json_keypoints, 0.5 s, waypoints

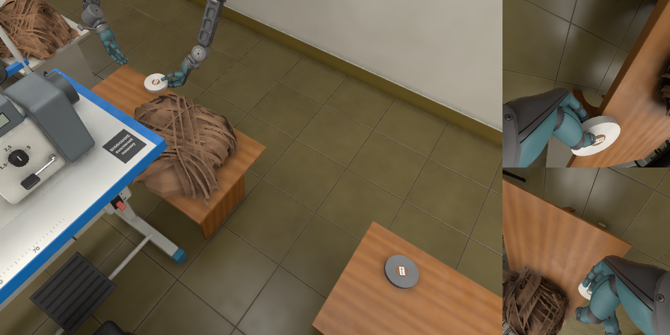R 324 141 547, 20 98 -2, 0 -2 -100, 40, tips 15 19 124, 21 74 125, 4 74 125, -12 75 122. L 246 307 427, 80 -60 -2, 2 -1 100, 14, tips 16 -30 125, 21 -59 126, 4 -58 126, -13 -58 122. Base. Camera 1027 1348 1611, -44 -31 -84, -57 82 0
{"right": {"points": [300.6, 22.9, 549.0, 324.0, 141.1, 576.9, 324.1, 140.0, 516.8], "thumb": [15.2, 19.2, 124.0], "index": [21.0, 74.3, 125.3], "middle": [4.1, 74.3, 125.3], "ring": [-12.4, 75.2, 121.8]}, "left": {"points": [150.1, 378.5, 429.8, 246.5, 306.6, 444.4, 246.0, 306.9, 410.6], "thumb": [15.5, -30.0, 125.1], "index": [21.0, -59.2, 125.9], "middle": [4.1, -58.5, 125.7], "ring": [-12.6, -57.6, 122.3]}, "base": [0.0, 0.0, 0.000]}

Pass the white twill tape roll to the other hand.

{"right": {"points": [301.9, 32.9, 545.9, 325.3, 151.1, 574.1, 325.4, 150.1, 513.6], "thumb": [15.3, 18.8, 124.1], "index": [20.9, 74.1, 125.3], "middle": [4.0, 74.6, 125.5]}, "left": {"points": [153.6, 378.8, 449.2, 249.4, 306.2, 456.9, 249.1, 306.4, 436.9], "thumb": [17.6, -56.6, 115.7], "index": [20.1, -45.7, 120.5], "middle": [4.1, -53.6, 122.2], "ring": [-11.8, -54.4, 120.9]}}
